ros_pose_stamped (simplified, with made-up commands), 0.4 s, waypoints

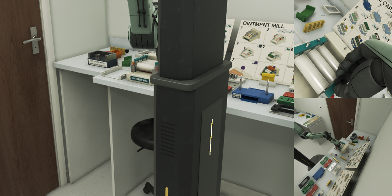R 359 -583 124, 1 0 -100, 34 -94 0, 14, tips 19 40 148, 31 73 150, 8 72 149, -14 50 68. Base. Camera -538 823 533, 53 -77 -35, -82 -57 -1
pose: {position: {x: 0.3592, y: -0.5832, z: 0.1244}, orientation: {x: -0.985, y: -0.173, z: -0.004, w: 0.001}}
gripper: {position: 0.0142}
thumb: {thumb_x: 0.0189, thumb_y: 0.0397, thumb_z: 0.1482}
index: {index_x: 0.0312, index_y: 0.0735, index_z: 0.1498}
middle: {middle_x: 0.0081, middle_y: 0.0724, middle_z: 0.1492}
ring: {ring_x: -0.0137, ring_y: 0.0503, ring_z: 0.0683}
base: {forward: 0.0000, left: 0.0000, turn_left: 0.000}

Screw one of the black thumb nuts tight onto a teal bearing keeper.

pose: {position: {x: 0.3599, y: -0.5840, z: 0.1242}, orientation: {x: -0.997, y: 0.077, z: -0.001, w: 0.000}}
gripper: {position: 0.0000}
thumb: {thumb_x: 0.0230, thumb_y: 0.0687, thumb_z: 0.1371}
index: {index_x: 0.0286, index_y: 0.0589, index_z: 0.1447}
middle: {middle_x: 0.0074, middle_y: 0.0589, middle_z: 0.1433}
ring: {ring_x: -0.0137, ring_y: 0.0522, ring_z: 0.0675}
